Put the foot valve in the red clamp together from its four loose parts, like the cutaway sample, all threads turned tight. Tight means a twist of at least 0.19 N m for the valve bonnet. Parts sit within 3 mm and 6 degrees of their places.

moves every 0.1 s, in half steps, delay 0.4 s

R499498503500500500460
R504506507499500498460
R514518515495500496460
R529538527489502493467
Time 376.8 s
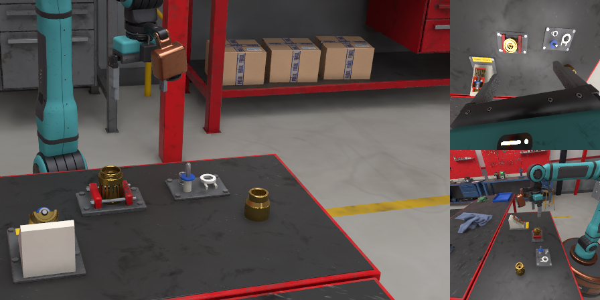C525 R462650639500600500581500559110

R544558541484502489500
R559578553480504487500
R569588561479504485500
R571594564476504484500
R574598565475504483500
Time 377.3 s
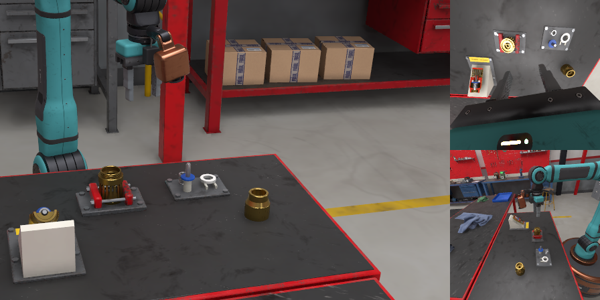C525 R464653641502600497581500559056

R572598566475504483500
R575598566476504480500
R573598567476504480500
R575598566476504480500
R572594566475502483500
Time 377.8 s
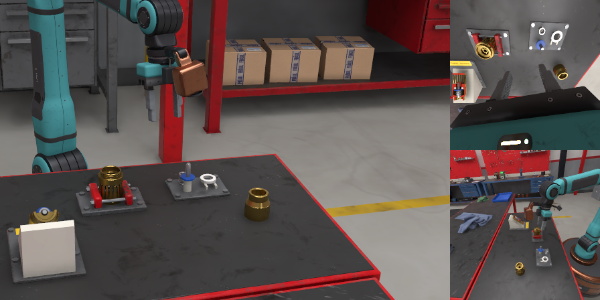C525 R477670651510598483583501556056

R570590562476502484500
R560578554480502487500
R548562546485502488500
R532540532489502490500
R516522518
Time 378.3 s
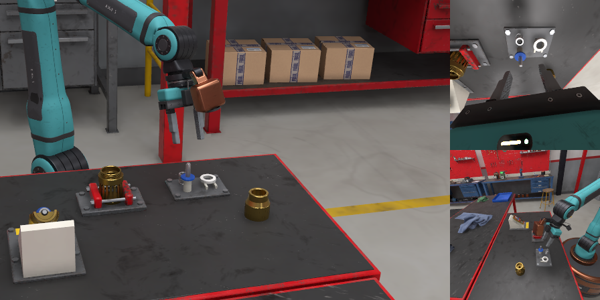C525 R491689663520592467584501554056

R506510510498500497500
hold
hold
hold
hold
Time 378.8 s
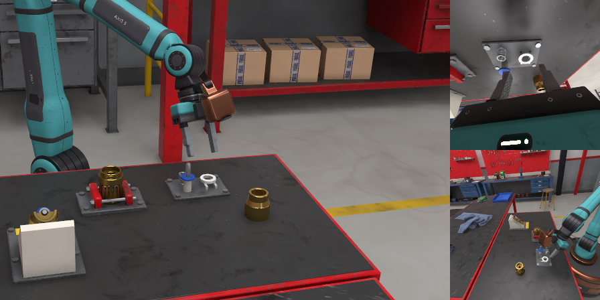C525 R498699670525587459585500553056

hold
R497496499
R497494499
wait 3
R498500501
R504512495
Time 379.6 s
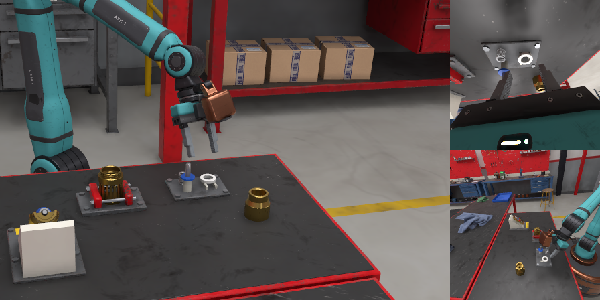C525 R498699670526587459585500553056

R511528488
R519550478
R524564471
R521562470
R516552476
R508534486
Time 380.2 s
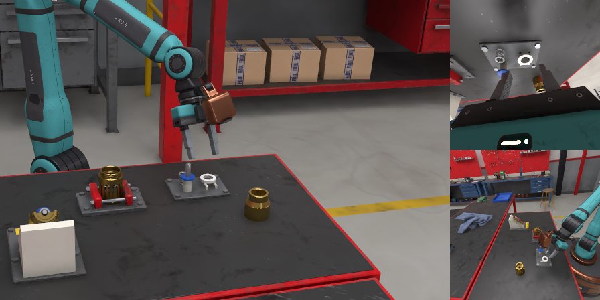C525 R499701669526587459585500553056

R503516493497500499500
R501506497
hold
hold
R498498501500500500480
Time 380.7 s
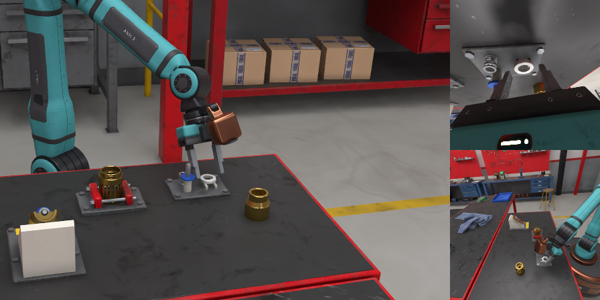C525 R503711665526588459585500553056

hold
hold
hold
hold
R498496501500500500496
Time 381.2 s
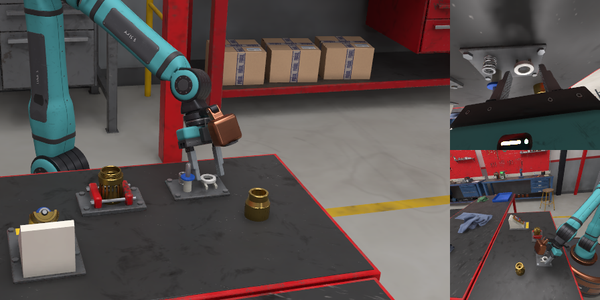C525 R503712664526587458585500553046

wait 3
R498478501
R497456499
R487420494
R470398486500504500500
R441396471
R413406455500506500500
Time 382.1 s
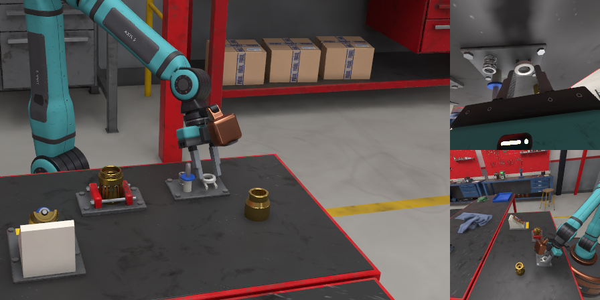C525 R503712664526587458585501553039

R388434443500508500500
R372458436500508500500
R365478431500508500500
R362488431498508501500
R361492429498508501500
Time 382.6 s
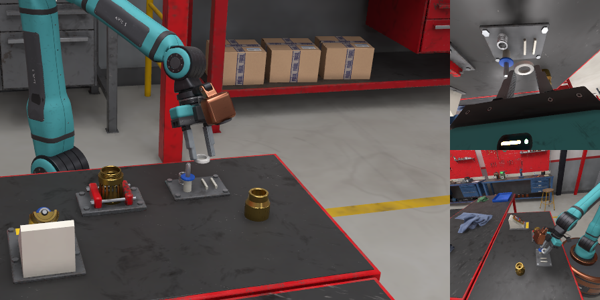C525 R497696661525587458585500552039

R361492429498508501500
R362492431498508501500
R370492435498508501500
R390494446
R415496459
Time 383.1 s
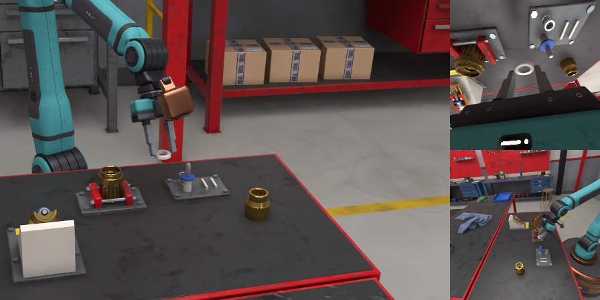C525 R473690648524587457588500548039

R446498475
hold
R488498496500502500500
hold
hold
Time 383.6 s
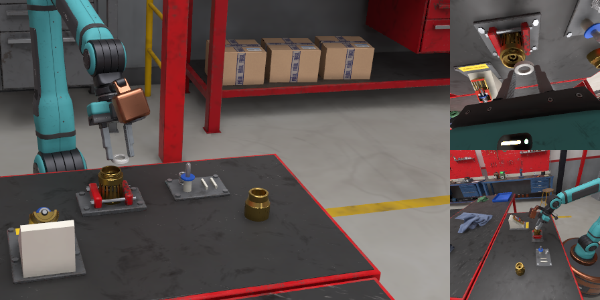C525 R450689637522587456590500544039

hold
R500508500
R498518501
R498526501
R499526503
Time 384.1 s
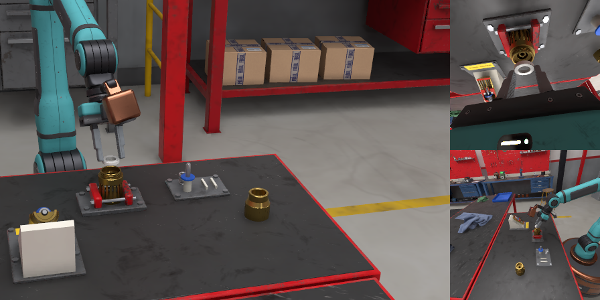C525 R447689635521587456590500543039

R499522503
R501516502
R500510500
hold
R498502501
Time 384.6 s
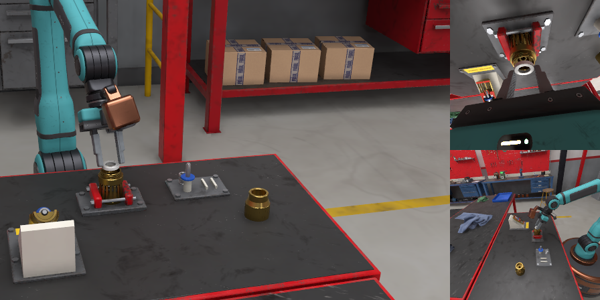C525 R447693635521587456590500543039

hold
hold
hold
R499498503500500500511
hold
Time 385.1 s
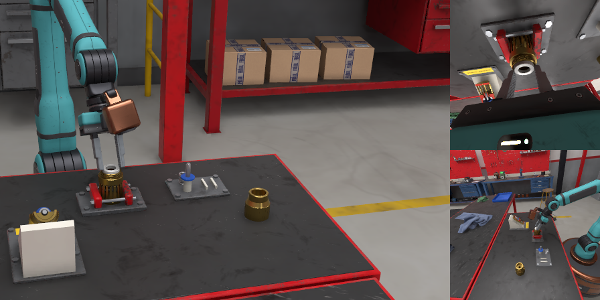C525 R447695635521587456590500543039

hold
hold
hold
hold
R501480502500498500500
R509464506500496500484
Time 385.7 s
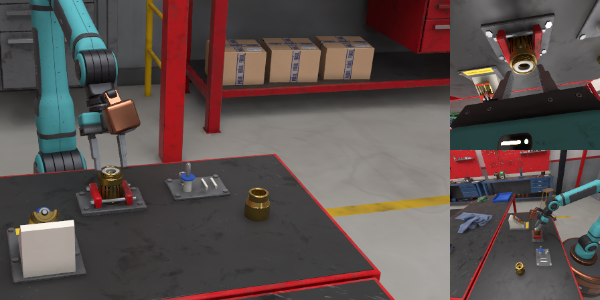C525 R447695635521587456590500543050

R535458523500488500500
R564464542500480500500
R595478561500474500500
R611490572500470500500
R622498577500470500500
R624502581500470500500
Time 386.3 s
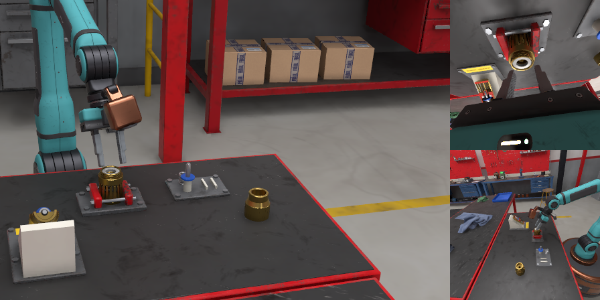C525 R448692635522587456589500545034

R622504577500470500500
R613504575502472499500
R593502562502476499500
R573502549501482497500
R545500531501488497500
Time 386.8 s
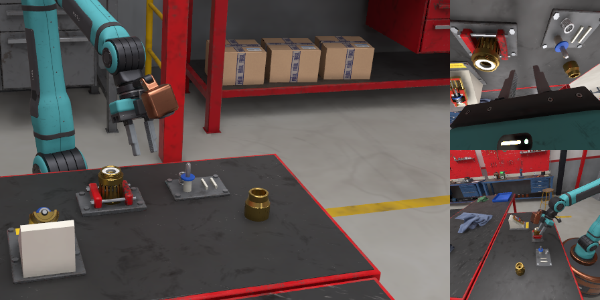C525 R467689647528587461580501560034

hold
hold
R502498503
hold
hold
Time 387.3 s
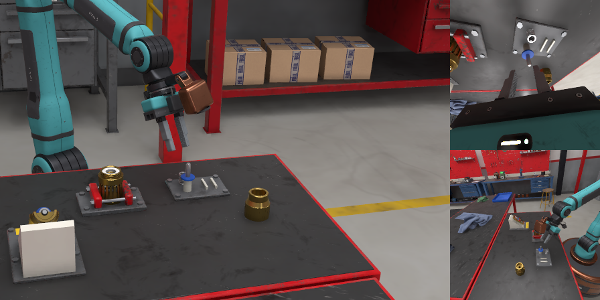C525 R485690658534587465571501571034

hold
R505512497
R511528491
R517550482
R523562476
R523562476
R521552480
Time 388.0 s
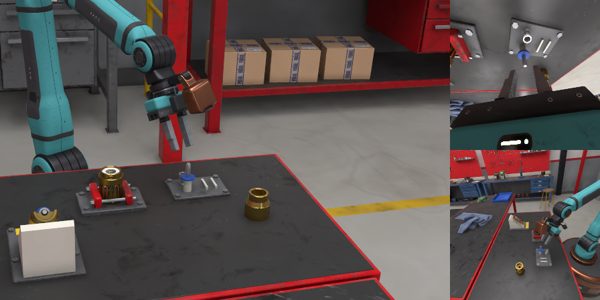C525 R486690659535587466570500572034

R512532490
hold
R502506499
hold
R498500501500500500475
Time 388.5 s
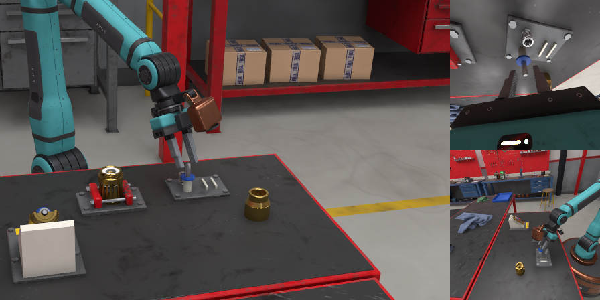C525 R490701655535587466570500572034

R498498501
hold
R498496501500500500497
hold
R498498501500500500497
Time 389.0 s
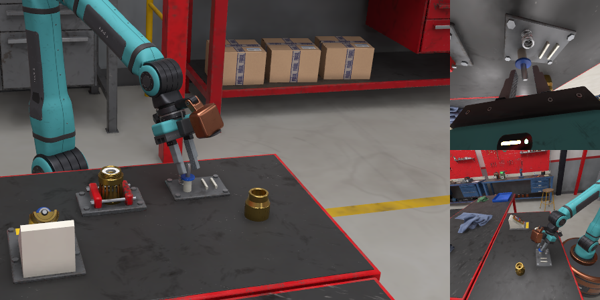C525 R491703654535587466570500572022

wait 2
R498478501
R498454501
R494422499500502500500
R484400493500506500500
R450404480500512500500
R414420464500520500500
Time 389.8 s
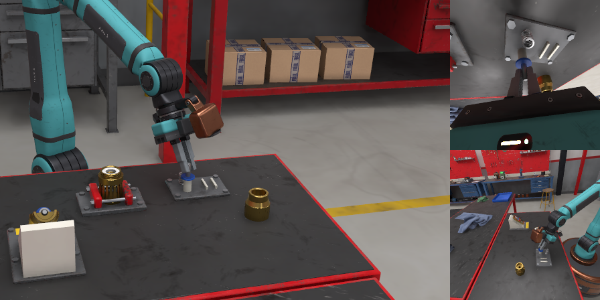C525 R491702654535587466570500572011

R382440451500526500500
R368452444498528501500
R361462441498530501500
R360466442498530501500
R361468443498530501500
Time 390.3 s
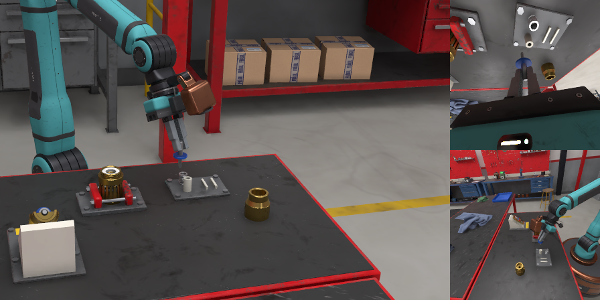C525 R484687651533587464574500567011

R369472445500528500500
R395490457498524501500
R427508470498518501500
R457516484499512503500
R480512494
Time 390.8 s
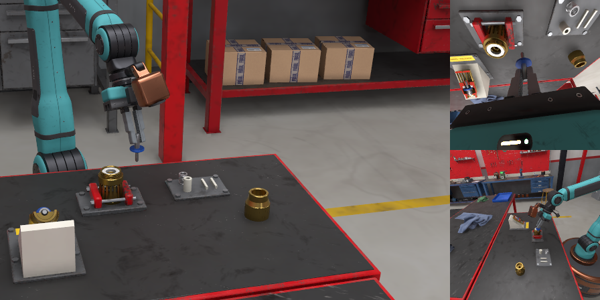C525 R459680640526587459585500552011

hold
hold
hold
R498512501
R497526502
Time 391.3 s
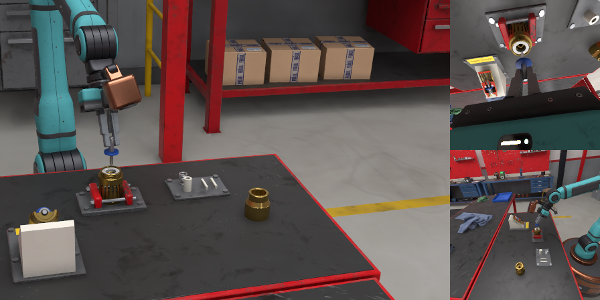C525 R447681635521587456590500543011

R497540502
R498546501
R499544503
R499540503
R499528503
R498522501
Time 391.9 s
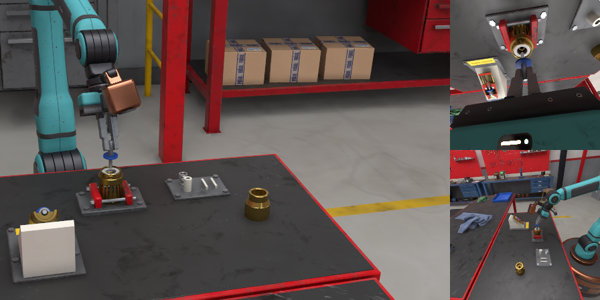C525 R447684635521588456590500543011

R498512501
hold
hold
hold
R499498503500500500523
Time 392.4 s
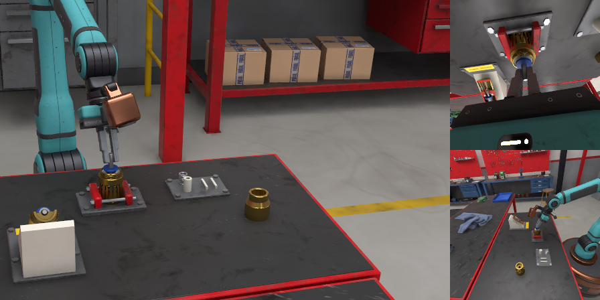C525 R447691635521587456590500543011

hold
hold
hold
R498498501
hold
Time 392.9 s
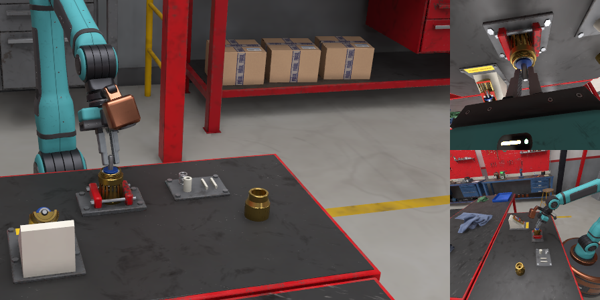C525 R447692635521587456590500543026

hold
R496482509
R494466520500498500500
R501448542500492500500
R515442561500486500504
R545466576500478500500
R573498582500474500500
R593530581502472499500
R605546581502470499500
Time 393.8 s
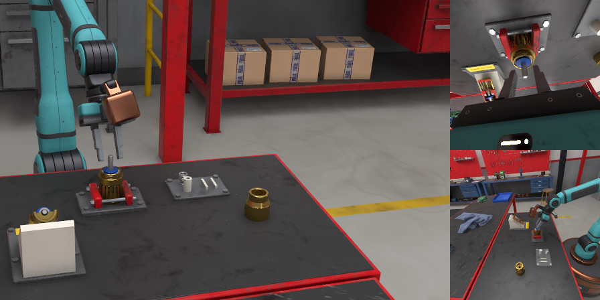C525 R446689637521588456590500544034

R608552581502470499500
R608554581502470499500
R606552578502472499500
R599548575502472499500
R583540561502478499500
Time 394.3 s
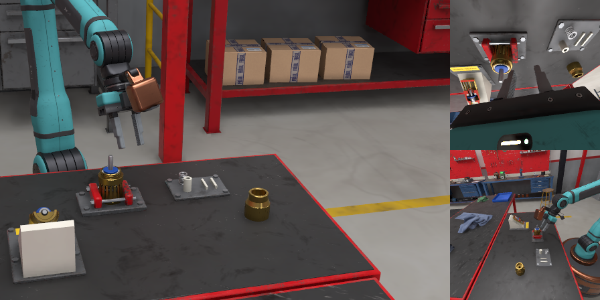C525 R458688651527588460582501557038

R563530548502482499500
R538518530
R521510518
hold
hold
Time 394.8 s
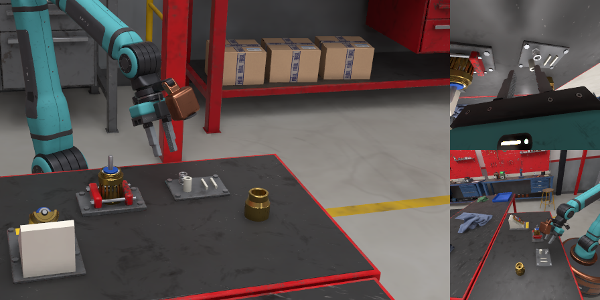C525 R477698665533588466571501571038

hold
hold
R504512495
R510528489
R519548481
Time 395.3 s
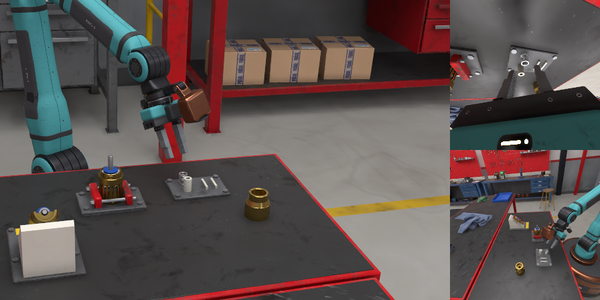C525 R482700669535588468567500574038

R524562478
R525560480
R522552482
R514534489
hold
hold
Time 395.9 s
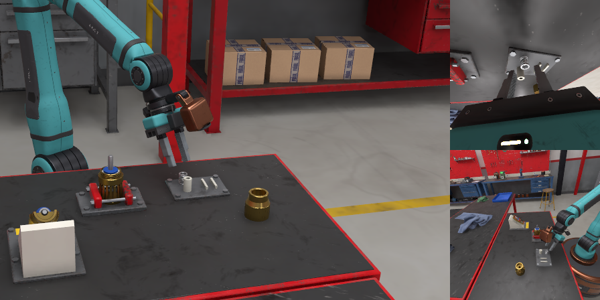C525 R485706666535588468567500574038

hold
R498498501
R498498501500500500481
hold
hold
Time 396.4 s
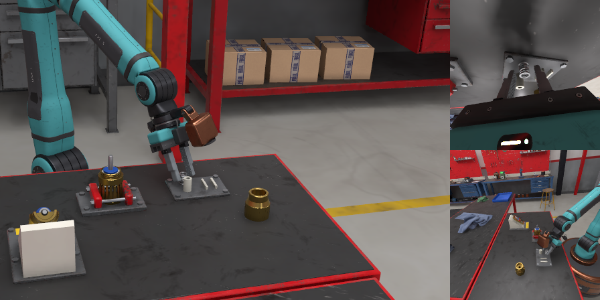C525 R488713664535588468567500574038

R498498501500500500497
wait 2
R498478501
R494454499
R480426487500506500500
R460408473500512500500
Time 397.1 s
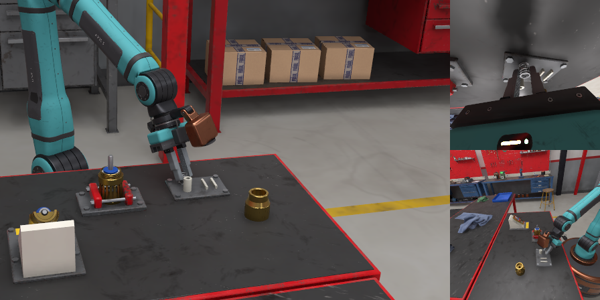C525 R488713664535588468567500574021

R432406453500520500500
R408412437498524501500
R392418426498528501500
R385424421498530501500
R383424420498530501500
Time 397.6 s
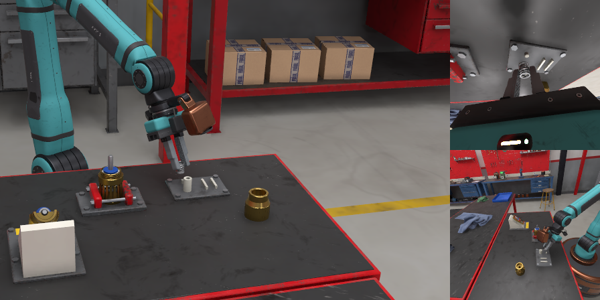C525 R485703662534588467570500572021

R383426420498530501500
R385428421498530501500
R391436424500528500500
R411460440500524500500
R436486458498518501500
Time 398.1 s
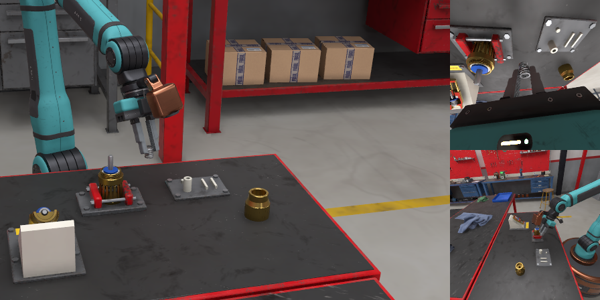C525 R465688648528588462581500559021

R462502477498512501500
R481506488
hold
hold
hold
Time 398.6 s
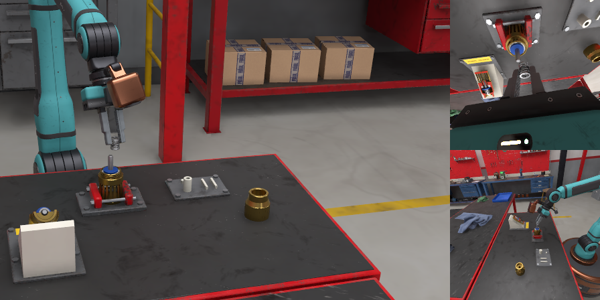C525 R448680636522588458589499545021

hold
R499512503
R499526503
R499542503
R499548503
R499546503
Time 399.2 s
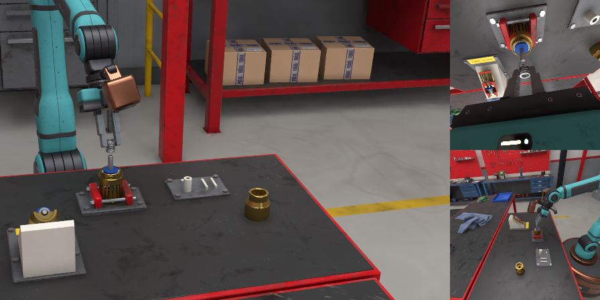C525 R447681635521588457590500544021

R499540503
R498528501
R498520501
R498512501
hold
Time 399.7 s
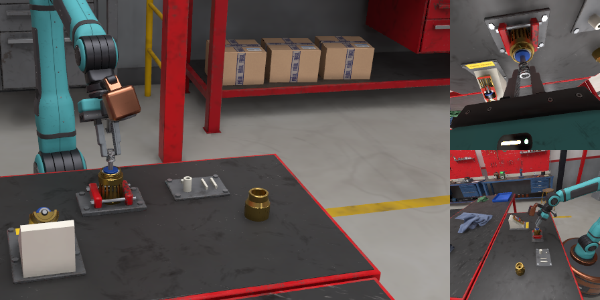C525 R447688635521588457590500544021

hold
hold
hold
R499498503500500500523
hold
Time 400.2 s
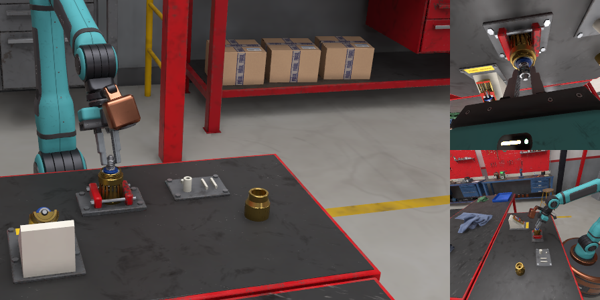C525 R447692635521588457590500544021

hold
hold
hold
hold
R494480509
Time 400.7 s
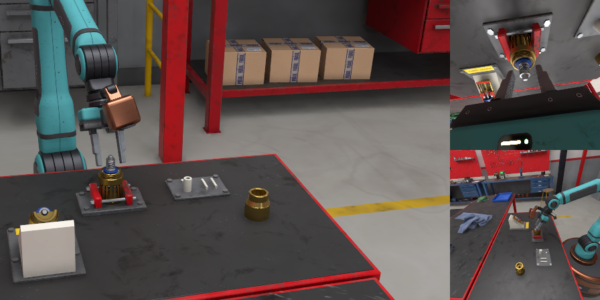C525 R447692635521588457590500544044

R493460519501498502500
R499436532503488505500
R511422540504476510540
R538434535506464513500
R569458523508458516500
R595488509509454518500
R614510497511452517500
R621520493511450517500
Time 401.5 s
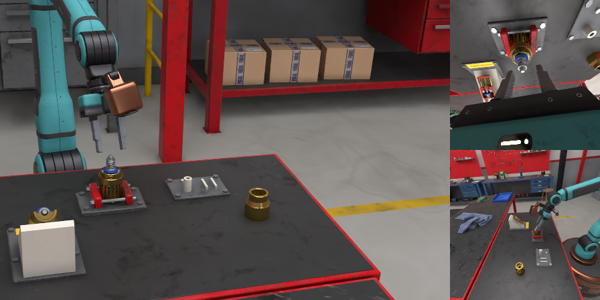C525 R447684639521589460587502549056

R625524492511450517500
R627526491509450518500
R627526488508450516500
R626528490510452515500
R625528488510452515500
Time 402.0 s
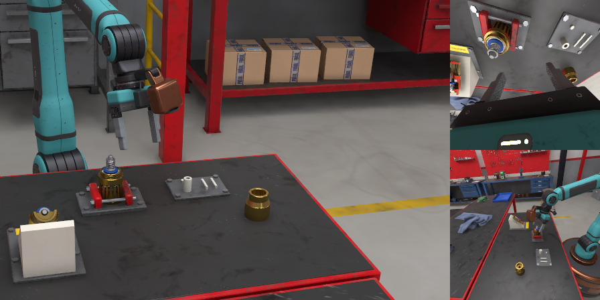C525 R465682640521593471568507573084

R626528490511452517500
R626526490509450518500
R625526488509450518500
R623526489511452517500
R623526489510452515500
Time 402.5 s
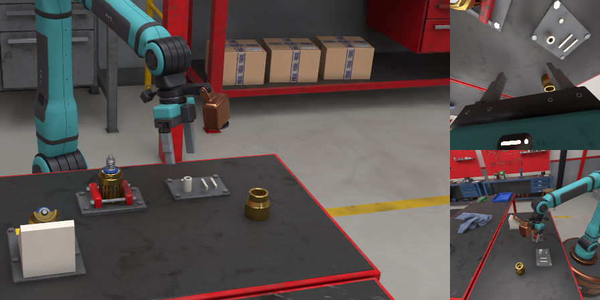C525 R489688638517597483541509591084

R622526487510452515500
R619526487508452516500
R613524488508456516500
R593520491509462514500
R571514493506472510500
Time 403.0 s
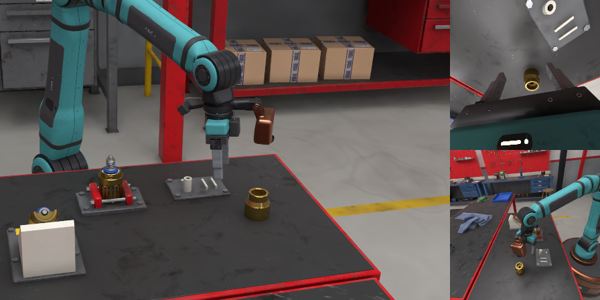C525 R512693636509599493509506599084

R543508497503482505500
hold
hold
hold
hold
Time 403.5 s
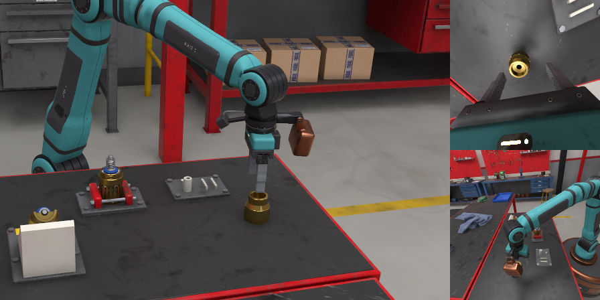C525 R531697633500600500483501599084

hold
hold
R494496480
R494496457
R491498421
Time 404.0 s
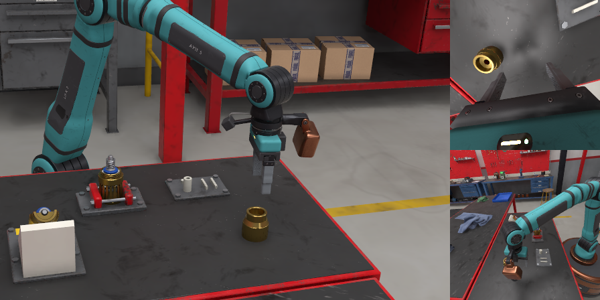C525 R533698633500600500481500598084

R488502394
R486514384
R487530393
R490556424500500500500
R494574457
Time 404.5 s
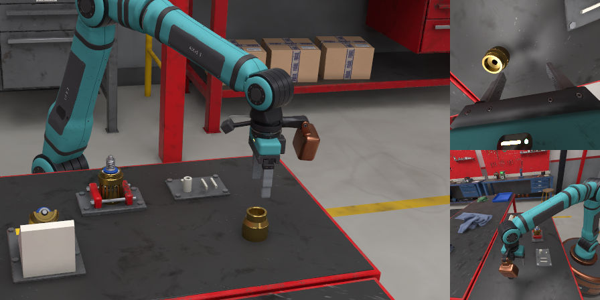C525 R532698627500600500481500598084

R496580482
R497570495
R497546499
R498526501
hold
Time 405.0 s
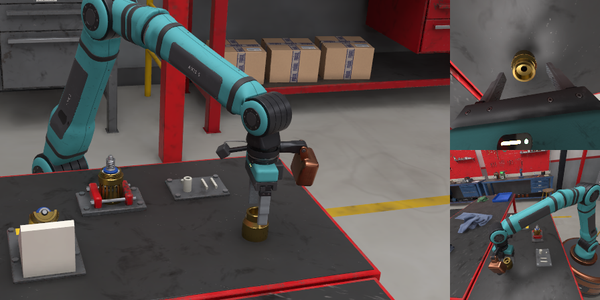C525 R531706610500600500481500598084

hold
hold
R498498501500500500467
hold
hold
